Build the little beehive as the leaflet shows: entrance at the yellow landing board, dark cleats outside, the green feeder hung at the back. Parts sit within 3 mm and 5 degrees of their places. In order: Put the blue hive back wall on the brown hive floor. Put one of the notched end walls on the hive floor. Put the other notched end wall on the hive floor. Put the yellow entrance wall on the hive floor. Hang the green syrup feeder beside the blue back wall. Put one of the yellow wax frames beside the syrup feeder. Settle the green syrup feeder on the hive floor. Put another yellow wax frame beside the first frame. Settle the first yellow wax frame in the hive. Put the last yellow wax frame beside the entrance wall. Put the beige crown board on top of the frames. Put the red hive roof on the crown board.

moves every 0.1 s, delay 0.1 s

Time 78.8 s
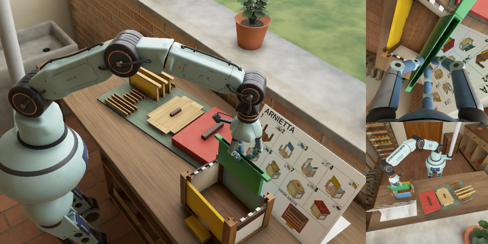C542 R543715454501600499581500558019t500484647i515510647m485510647e460640476

R499520500501500499500
R500524500501500500500
R500528499
R500533499
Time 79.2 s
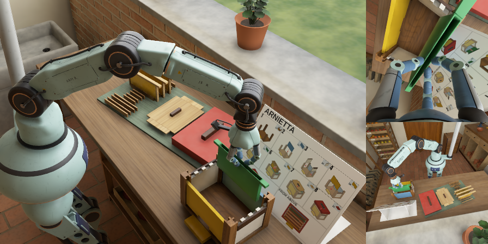C542 R543725454502600501582498558019t500484647i515510647m485510647e461643475

R500533500501500500500
R500531500
R499526500
R500519500501500500500
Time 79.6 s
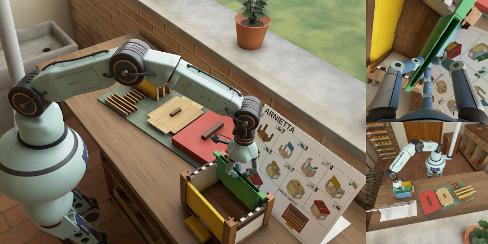C542 R543739454501600502582498558019t500484647i515510647m485510647e464649475

R500512500
R500507499500500500500
R500504500
R500502500
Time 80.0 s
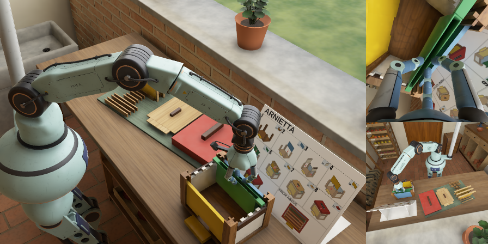C542 R543744454501600502582498558019t500484647i515510647m485510647e465651474

hold
hold
hold
R500500500
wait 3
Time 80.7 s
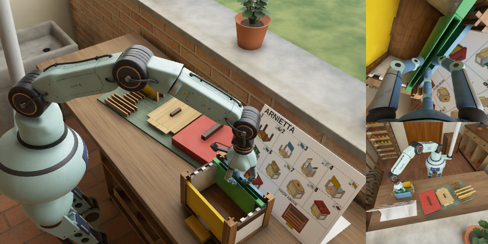C542 R543745454501600502582498558019t500484647i515510647m485510647e465651474

hold
R500501501
R500502501
R500503501
R500503500
R500503500
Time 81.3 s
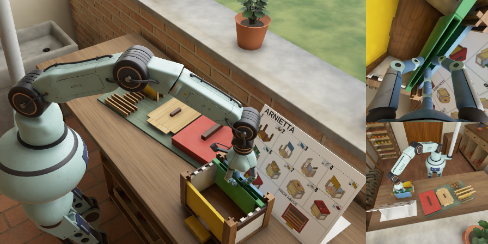C542 R543746454501600502582498558019t500484647i515510647m485510647e465652474

R500502500
R500502500
R500504500
R500505500499500499500
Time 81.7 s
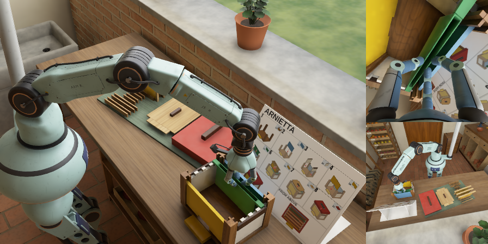C542 R543747454501600502582498558019t500484647i515510647m485510647e465652474

R500504500498500499500
hold
hold
Rt500495500i506503500m495503500
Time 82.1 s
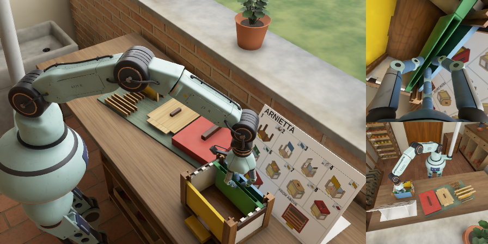C542 R543748454502600500582498558019t500484647i515510647m485510647e465652475

Rt500489499i510506499m490506499
Rt500485499i509505498m491505498
Rt500489499i510506498m490505498
R500501500t500501500i506502500m494502500
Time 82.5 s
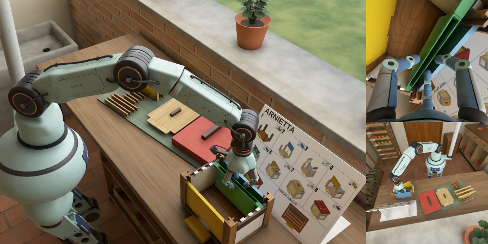C542 R543748454502600500582498558041t500471646i524515645m477515645e465652475

Rt500507501i503500502m497500502
Rt500508501i500499502
hold
hold
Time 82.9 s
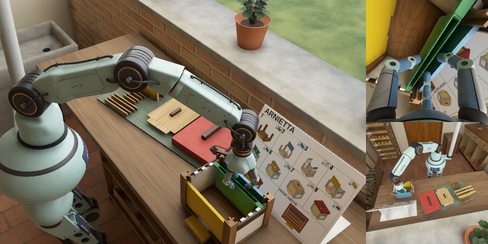C542 R543748454502600500582498558040t500478647i527516647m473516647e465652475

Rt500501500
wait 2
R500494500t500496500i496497500m504497500
R500486501
R498475504500500499500t500498500i499499500m501499500
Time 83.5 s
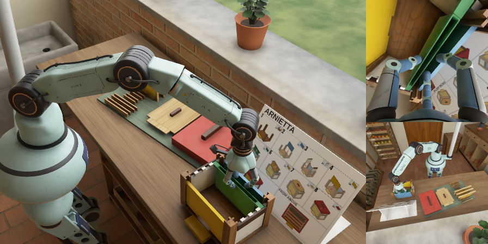C542 R543746454502600500582498558037t500476647i524514647m476514647e465651475

R494467510t500499500i498499500m502499500
R487468523498500495500
R479476536496500490500
R474486544495500486500
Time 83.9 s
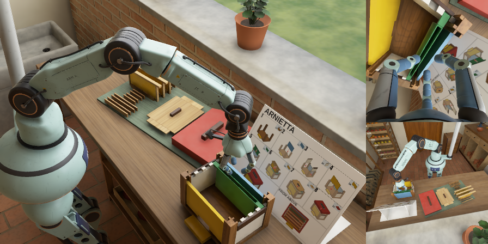C542 R538734463510599498581493558035t500475647i522513647m478513647e456633482

R472494546496499483500
R472499545498498482500
R472499544500498482500
R472499544502498482500
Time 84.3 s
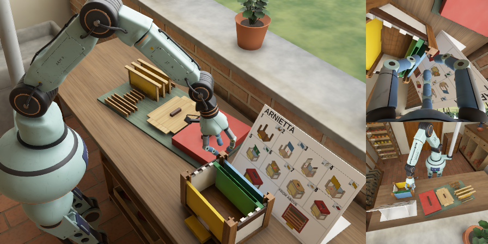C542 R528732483536593494576474560035t500475647i522513647m478513647e441616493

R473498544503497482500
R474499543505496482500
R475499543506496483500
R477499544507497483500
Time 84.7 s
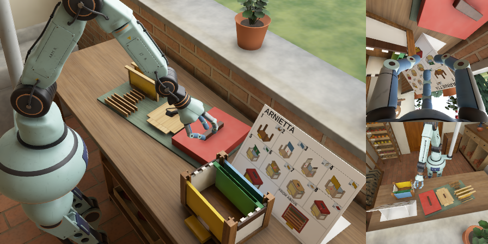C542 R517731502560580502563451561035t500475647i522513647m478513647e431609499

R479498544508496484500
R482498545509495484500
R485498546510494485500
R487500548510494490500
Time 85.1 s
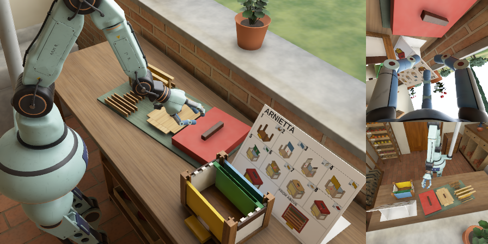C542 R509729522576563515545431557035t500475647i522513647m478513647e431609506

R486500550510493494500
R482500550509493500500
R477501548507493505500
R471501545505494511500
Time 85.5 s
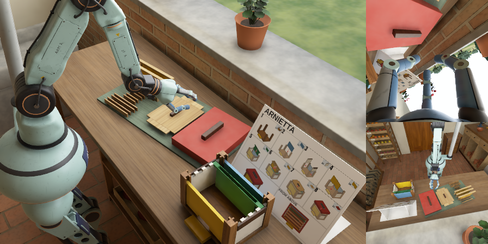C542 R502729544575559530539424552035t500475647i522513647m478513647e429610514

R468502541502494515500
R468501538500494518500
R469502537498495519500
R471502537496495519500
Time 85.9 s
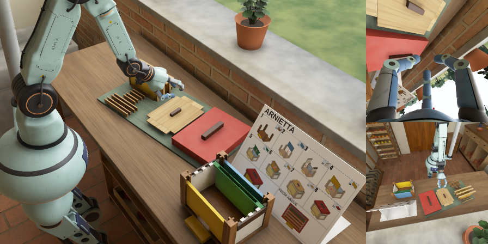C542 R487731561557574535552434554035t500475647i522513647m478513647e420606518

R474502537495495518500
R479501533496496516500
R484501529496497513500
R487501526495498511500
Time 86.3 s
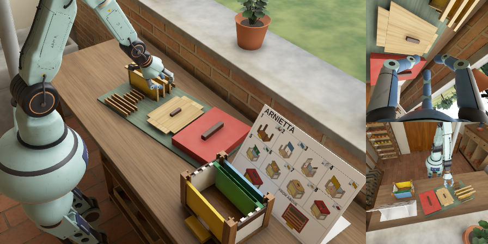C542 R478732575537587533562451561035t500475647i522513647m478513647e418606522

R484501531494498512500
R479501539492497514500
R477502544490497515500
R477503546488498514500
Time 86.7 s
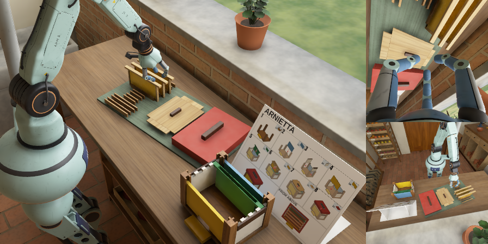C542 R469733590518596523568471568035t500475647i522513647m478513647e419610531

R477505547486498512500
R476507547485499511500
R476513544488499508500
R478522540493500504500
